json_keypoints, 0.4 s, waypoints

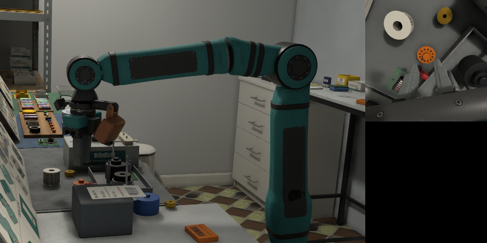R 646 14 69, 0 0 -100, -57 -82 0, 25. Base. Camera 708 1407 465, -22 -95 -20, -98 21 6
{"arm": {"points": [645.7, 13.9, 189.0, 658.8, 32.6, 69.0, 633.0, -4.8, 69.0]}, "base": [0.0, 0.0, 0.000]}

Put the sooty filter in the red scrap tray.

{"arm": {"points": [584.8, 33.1, 252.0, 618.7, 49.7, 132.0, 550.9, 16.3, 132.0]}}
